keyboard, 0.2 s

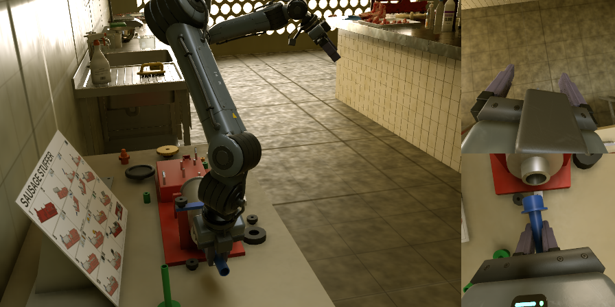R -51 569 850, -10 92 38, 96 -2 29, 20. L 357 295 1688, 64 77 1, -10 10 -99, 94. Base. Camera 643, -1 37 93, 100 4 0

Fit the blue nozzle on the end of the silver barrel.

R> a1 f5 w13 k1 e4 j1 x11
